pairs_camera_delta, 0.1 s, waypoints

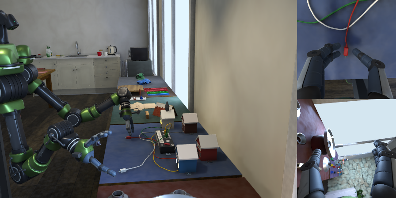R -137 190 938, 86 -2 -51, -13 -98 -18, 126, tips 0 -75 146, 12 74 147, -12 74 147. L -111 200 1652, 18 96 23, -4 24 -97, 29, tips 0 24 146, 12 -23 147, -12 -22 147. Camera 622, -2 -97 -23

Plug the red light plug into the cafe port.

R: position x=+0 y=+0 z=+0 rotation rx=-0.2 ry=-0.2 rz=+0.2 index index_x=+0 index_y=+0 index_z=+0 middle middle_x=+0 middle_y=+0 middle_z=+0 | L: position x=-3 y=+17 z=+4 rotation rx=+0.1 ry=-1.9 rz=+5.9 grip=-1 thumb thumb_x=+0 thumb_y=+0 thumb_z=+0 index index_x=+0 index_y=+0 index_z=+0 middle middle_x=+0 middle_y=+0 middle_z=+0
